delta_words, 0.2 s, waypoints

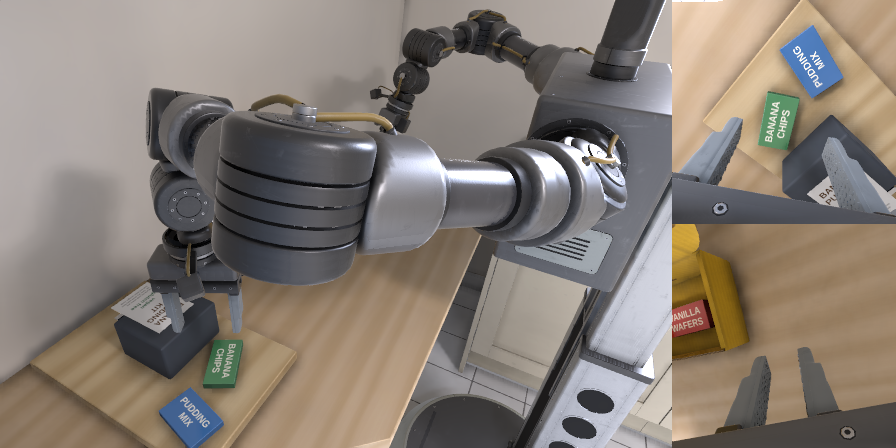R 129 467 1079, -35 93 -9, 48 26 84, 26. L -172 451 421, 0 100 -4, -100 0 -1, 73. Base. Camera 1517, 1 55 83, 100 -3 0

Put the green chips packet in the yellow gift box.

R right 0 L right 1 down 25 away 7 tipaway 3 ccw 1 close 5 B500500500
